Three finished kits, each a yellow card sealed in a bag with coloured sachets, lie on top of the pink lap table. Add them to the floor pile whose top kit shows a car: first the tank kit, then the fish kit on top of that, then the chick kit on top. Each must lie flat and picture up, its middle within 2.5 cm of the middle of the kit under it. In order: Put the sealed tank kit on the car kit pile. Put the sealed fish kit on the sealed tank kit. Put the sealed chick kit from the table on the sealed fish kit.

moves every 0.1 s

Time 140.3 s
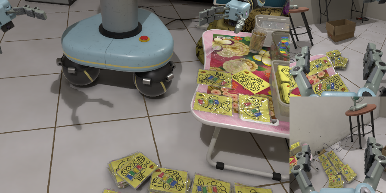C541 R431574392571507430431524432104e407549507 L556597450431507428428505569104e585525532

hold
L499501498504499500500
L498504494510497500500
R500499500 L496507491517494501500
L494510490522492501500
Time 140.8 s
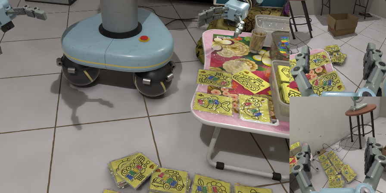C541 R431574392571507430431524432104e407549507 L555599447435518426424493565104e586523533

L493511490525490501500
L493511491525488501500
L492510493524485501500
L492508495522484500500
L493506495521482500500
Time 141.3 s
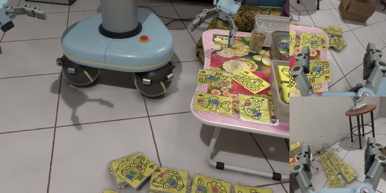C541 R431574392571507430431524432104e407549507 L551604443453548426412470537104e590517536

L494505496520481500500
L495503497518480499500
L497500498516479499500
L499498498514478499500
L502496498513477498500
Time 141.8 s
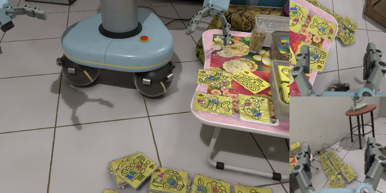C541 R431574392571507430431524432104e407549507 L550605441480569431406466492104e588517539

L503495499512476498500
L505493499511476498500
L506492500510475498500
L508492501510475497500
L509491501509474497500
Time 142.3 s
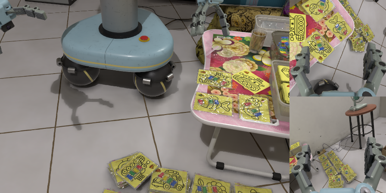C541 R431574392571507430431524432104e407549507 L553601441511581443419474448104e581524540

L509490501509474497500
L509489502508473497500
L508489503508473497500
L507489504507472496500
L505488505507472496500
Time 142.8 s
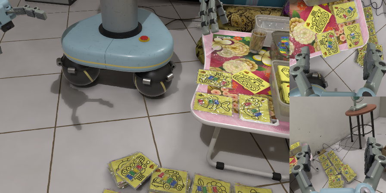C541 R431574392571507430431524432104e407549507 L557595443537586466452486413104e571535535

L502488506506474497500
L500489505506478498500
L499493504504485499500
hold
hold
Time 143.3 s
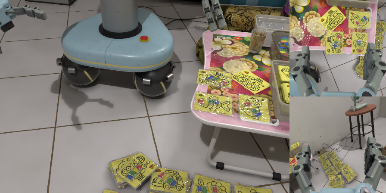C541 R431574392571507430431524432104e407549507 L557592445545587483477493403104e562542528

L500500499
hold
hold
hold
R500502500 L501502500
R500508501e500508500 L501507501e500506499
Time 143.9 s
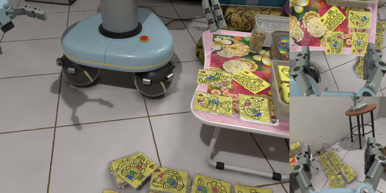C541 R431574392571507430431524432104e407549507 L557592444545587483477493403104e562542528

R500516501e500516501 L501514502501500499500e501513499
R500523501501500500500e500524502 L500521502e501519499
R500526500e500525500 L500525500e500520499
R500530501e500525499 L500529500500500500500e500520500
R500527501e500525500 L500526501e501519499
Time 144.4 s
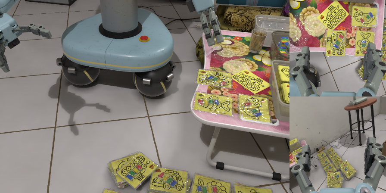C541 R431588393571508430431524432104e407560507 L557605445546587484477494403104e562551528

R500523501e500525501 L500523501e502519499
R500521500e501525501 L500521500e503518499
R500522500e501525501 L500522500e503518498
R500522500e501525501 L500522501e503518498
R500521500e501525501 L500521501e503518498
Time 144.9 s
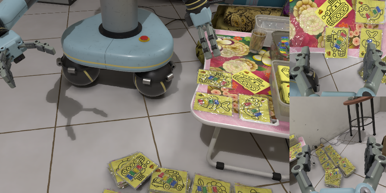C541 R431599393571508430431524432104e407573508 L557616445546587484477494403104e563560528

R500521500e501525501 L500521500e503518498
R500520500e501525501 L500521499e503518497
R500521500e501525500 L500522499e503518497
R500520499e500525500 L500522499e503518498
R500518499e501525501 L499519499e505517497
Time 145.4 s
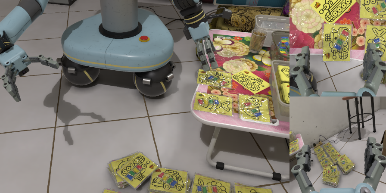C541 R431610393571508430431524432104e407585508 L557627445546587484477494403104e565569527

R500511499e501523501 L499513499e507514496
R500504499499500500500e500514501 L500506499499500500500e506508497
L500501499
R500498500
hold
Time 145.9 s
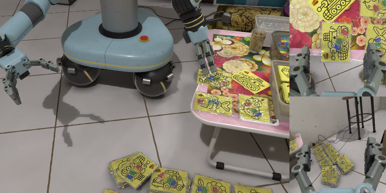C541 R431611392571507430431524432104e407591508 L557629444546587483477493403104e566573526

hold
hold
L502510502499500501500
L504520503
L505523503
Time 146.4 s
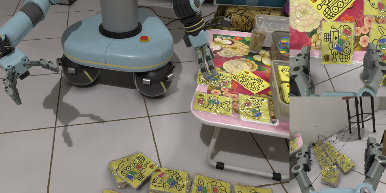C541 R431611392571508430431524432104e407591508 L558635445545587482477492403104e566573527

L503520501499500500500
L502517501
L500514501
L500508500499501501500
hold
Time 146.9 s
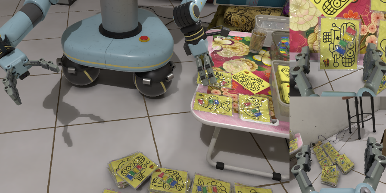C541 R431611392571508430431524432104e407591508 L559641445545587481476491403104e563574528

L500500500
L500500500500500500460
hold
hold
hold
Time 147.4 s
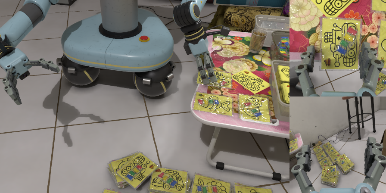C541 R431611392571507430431524432104e407591508 L559641446545587482476492403085e563574528

hold
L500503499
L500502499
L500498499
R500500500 L500494499
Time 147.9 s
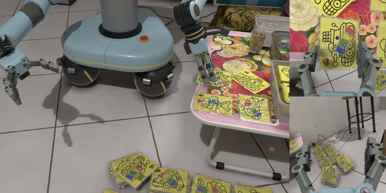C541 R431612392571508430431524432104e407591508 L559640445545587481476491403081e564574528

L500493499
hold
hold
hold
L497489495
L492479488500501500500
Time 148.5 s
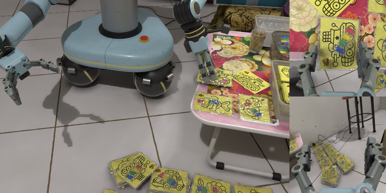C541 R431612392571508430431524432104e407591508 L558638445545587481476491403081e565573527

L483481473498504499500
L475491461497508498500
L468497453497510497500
L465498452497512497500
L463498453497512497500
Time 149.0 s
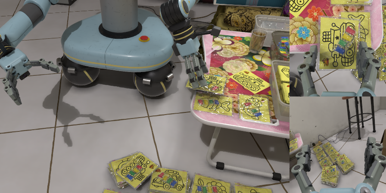C541 R431612392571508430431524432104e407591508 L546632426545585472464489408081e545586518

L462498455497512497500
L461500455497513498500
L462504455498513498500
L464510455498513499500
L465517456498513500500
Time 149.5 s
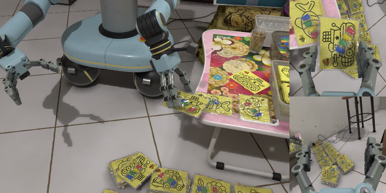C541 R431612392571508430431524432104e407591508 L527634403541582461445489418081e521592503

L470527460498512501500
L477536464498511501500
L485545470499508502500
L492550476500506503500
L499553483501504503500
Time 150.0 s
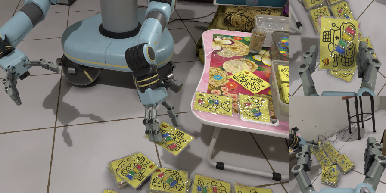C541 R431612392571508430431524432104e407591508 L516653386533582454432487427081e517592488

L505555488501502503500
L510556493502500503500
L514556498503500503500
L516553503503499503500
L516548505503499502500
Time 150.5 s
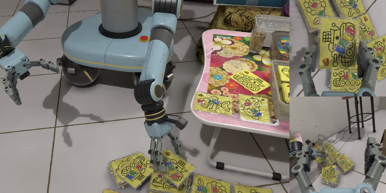C541 R431612392571508430431524432104e407591508 L520678382530585457432487428081e520590472

L511539505502499502500
L505531504
L501522503501499501500
L497514504
L497507503
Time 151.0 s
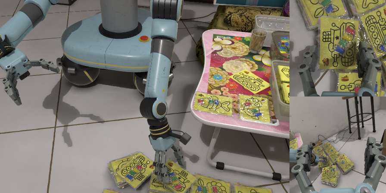C541 R431612392571508430431524432104e407591508 L523695383528587459433488427081e517584456

hold
hold
hold
hold
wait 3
L501501499498500501500
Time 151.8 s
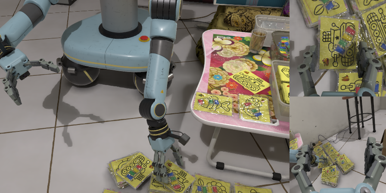C541 R431612392571508430431524432104e407591508 L522696384528587460433488427081e517583454

L502502497497500502512e500494489
L501502498e500494489
Le500497495
hold
L500498499
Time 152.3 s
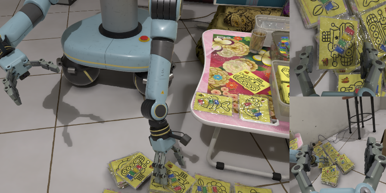C541 R431612392571508430431524432104e407591508 L523697383526586457433485427093e516582452

L501492499
L500484500
L499477503500499500511
L496465505502496498500
L495454510504491497500
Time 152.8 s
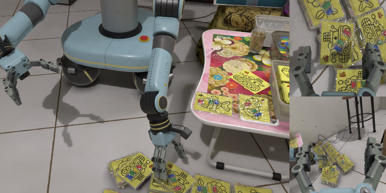C541 R431612392571507430431524432104e407591508 L523688384529587459435486425104e520589469

L494448515505487497500
L497448520506485497500
L499449521506485498500
L503449521506485500500
L506450523506485501500
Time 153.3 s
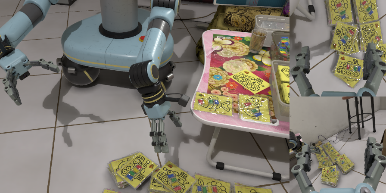C541 R431612392572507430431524432104e407591508 L522662393538589475454495411104e519592483

L511451524505485501500
L518455524504487501500
L526459524503488501500
L535465523501491500500
L541470521499494498500
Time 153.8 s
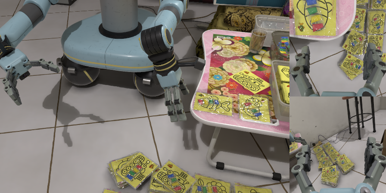C541 R431612392571507430431524432104e407591508 L532640405539591487474498404104e529592490

L546477519497497496500
L546481515496499496500
L539486510496500496500
L528490506497501497500
L514495504499501498500
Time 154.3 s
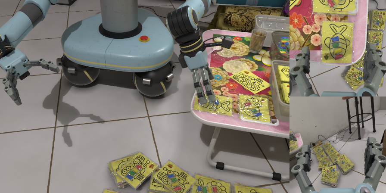C541 R431612392571507430431524432104e407591508 L550632412544588483475493403104e552587498

L505497502
L501499500
hold
hold
hold
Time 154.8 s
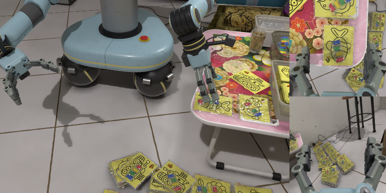C541 R431612392571507430431524432104e407591508 L553631412545588482474493404104e554587498

L499509500499500500500
L499517499
L499520500499500500500
L499517499
L499515500499500500500
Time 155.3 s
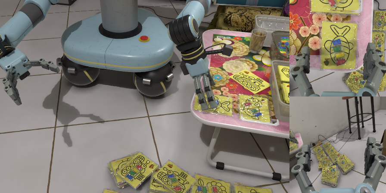C541 R431612392571508430431524432104e407591508 L552639412545587481474492404104e551588499

L499512500
L499507501
hold
L500500500
L500500500500500500460
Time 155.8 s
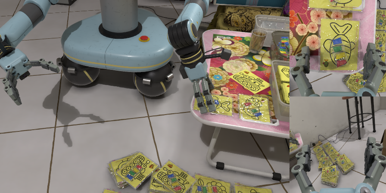C541 R431612392571508430431524432104e407591508 L552641412545587481474492404104e549588500

hold
hold
L500500499
hold
hold
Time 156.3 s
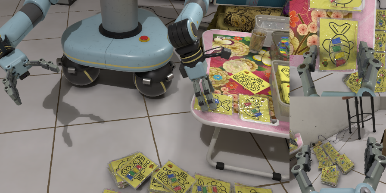C541 R431612392571507430431524432104e407591508 L552641412545587481474492404082e549588500

L501502499
L501498499
L501494499
L501493500
hold
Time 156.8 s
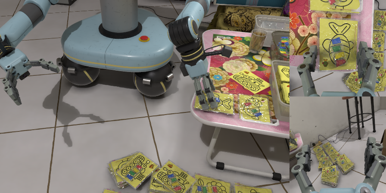C541 R431612392571507430431524432104e407591508 L552639412545587481474492404081e550588499

hold
hold
L495489496
L490480491
L479482479499503499500
L470492468499506497500
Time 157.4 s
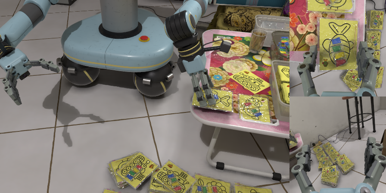C541 R431611392571507430431524432104e407591508 L548633408545587480473491404081e546589496

L462500462499508496500
L460502461499509496500
L458507463499510496500
L458513466499511497500
L463524471499511498500
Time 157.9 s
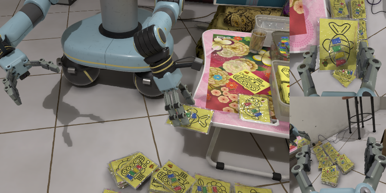C541 R431612392571508430431524432104e407591508 L528636390547584473458494409081e520592483

L470534475499511500500
L480545482498510501500
L489552489498508503500
L497555496499508504500
L503555499499508504500
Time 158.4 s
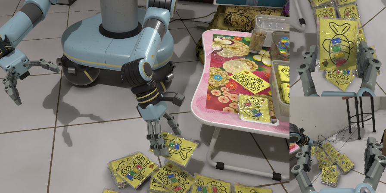C541 R431612392571508430431524432104e407591508 L519658381541584465445492417081e515590476

L507555501499508504500
L510555503500508505500
L511551504500508505500
L511546505500508505500
L508539504
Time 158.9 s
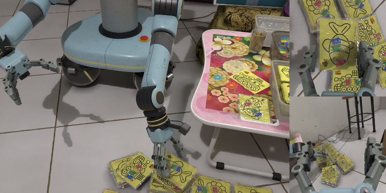C541 R431612392571508430431524432104e407591508 L523685381530586460434488426081e520588468

L505531503
L501522502
L499514503
L498507502
hold
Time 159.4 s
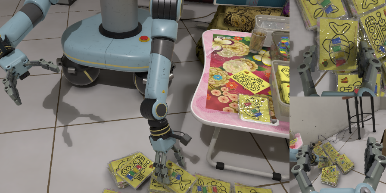C541 R431612392571508430431524432104e407591508 L523695383528587459433487427081e517583454

hold
hold
L501499500500500500511
hold
hold
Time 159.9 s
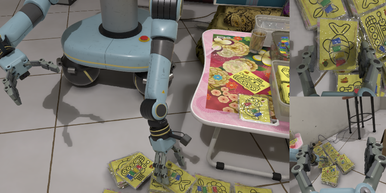C541 R431612392571508430431524432104e407591508 L523696382528587459433487427091e517583454

hold
L500495500
L500485499
L498474497500503500511
L494465489500508499500
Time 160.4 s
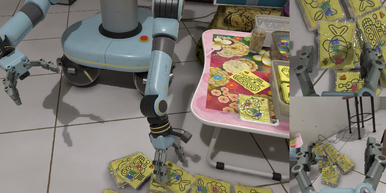C541 R431612392571507430431524432104e407591508 L523690382528587459432488427094e520587464

L491460482500514498500
L492458476500517498500
L498457476499519498500
L507455478498519497500
L517455483498519497500
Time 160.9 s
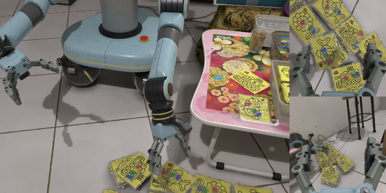C541 R431612392571507430431524432104e407591508 L522669372519586452414490449104e525590472

L526455489497518498500
L532456496497517498500
L536459504497516498500
L538461510497516498500
L539465518497516498500
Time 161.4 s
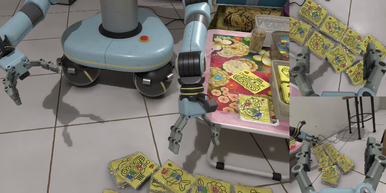C541 R431612392572507430431524432104e407591508 L537648372507583445403492476104e548588481

L538469524498516498500
L537475531500516499500
L535481536502515500500
L535488541503513501500
L534493543504510502500
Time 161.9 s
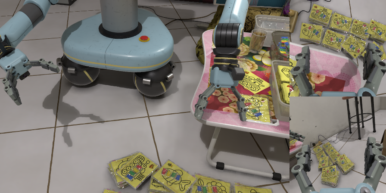C541 R431612392572507430431524432104e407591508 L555637388494583445400494502104e583569493

L534497542505507503500
L532500538506505503500
L528501531505503503500
L520500521504502503500
L511500511
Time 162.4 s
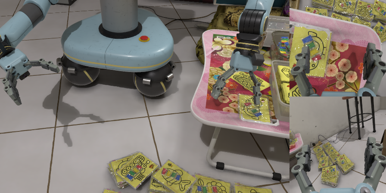C541 R431612392571507430431524432104e407591508 L569637406485587452401488511104e603541493

hold
hold
hold
hold
L500503497
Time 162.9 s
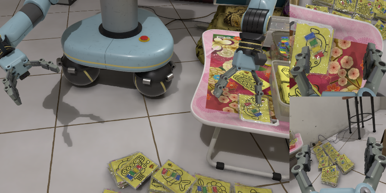C541 R431612392571507430431524432104e407591508 L570637406484587453401488511104e603539492

L500508495
L500511496
L499510499
L492506502
L484505504
